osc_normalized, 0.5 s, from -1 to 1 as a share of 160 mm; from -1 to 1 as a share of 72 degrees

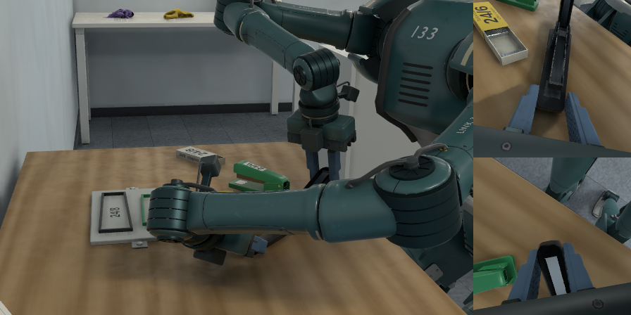R 231 -56 50, -18 -18 -97, -72 70 0, 28. L 411 128 17, -60 -62 -51, -72 69 1, 33. Base. Camera 613 1060 445, -18 -94 -29, -98 19 1

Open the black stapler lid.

[-0.016, -0.015, -0.132, 0.107, -0.100, -0.002, 0.57, 0.000, 0.000, 0.000, 0.000, 0.000, 0.000, 0.64, 0.000, 0.000, 0.000]
